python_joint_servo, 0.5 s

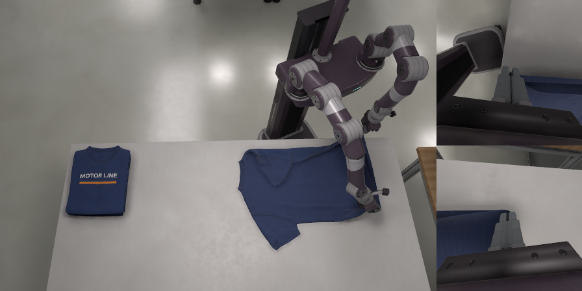R joints -1 76 8 63 83 31 30, 645 -64 109, 41 52 -75, 91 -30 29, 3. L joints -19 30 44 114 0 -8 -94, 289 110 116, 0 0 -100, 92 -40 0, 6. Torso joints 841. Base. Camera 772 -895 1732, -40 17 -90, 41 91 -1
right.servo_j([-0.021, 1.318, 0.148, 1.098, 1.456, 0.536, 0.516])
right.gripper.move(0.003)
left.servo_j([-0.334, 0.521, 0.772, 1.982, -0.008, -0.136, -1.642])
left.gripper.move(0.006)
torso.move(0.841)
base.move(0.000, 0.000, 0.000)

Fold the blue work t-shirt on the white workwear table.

right.servo_j([-0.032, 1.336, 0.105, 1.119, 1.503, 0.504, 0.844])
left.servo_j([-0.337, 0.497, 0.793, 2.020, -0.007, -0.170, -1.640])
left.gripper.move(0.000)
